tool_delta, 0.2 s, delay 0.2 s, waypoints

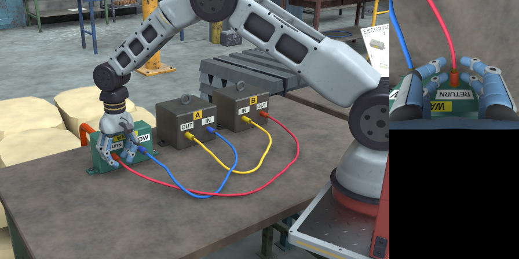R -224 592 1137, 0 100 0, -81 0 -59, 25, tips 18 -21 146, 18 19 146, -18 21 146, -18 -21 146. Camera 1490, 0 40 91, 100 1 0

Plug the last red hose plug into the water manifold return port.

R502500493500500500512t500495500i500508501m500506501r500493500
